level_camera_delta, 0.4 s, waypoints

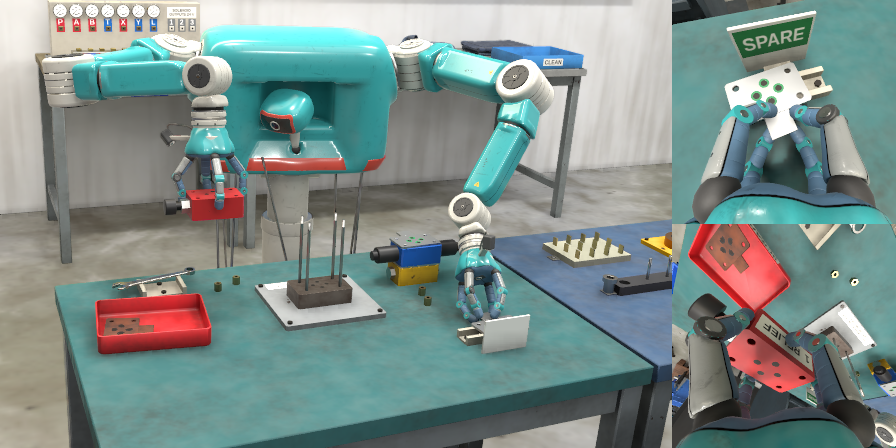R -194 490 1469, 6 98 -18, 93 1 36, 84, tips 0 -49 123, 11 0 123, 0 48 122, -54 0 123. L 307 686 1459, 8 65 -76, -65 -54 -54, 21, tips 0 18 123, 19 0 124, 0 -17 123, -18 0 123. Base. Camera 707, 2 34 94, 100 -5 0

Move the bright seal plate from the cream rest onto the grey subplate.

R501497500499500500485t500537490i461503464m507446474r547507487 L500494504489499505493t500492500i499500500m500500500r507500500 B500500500
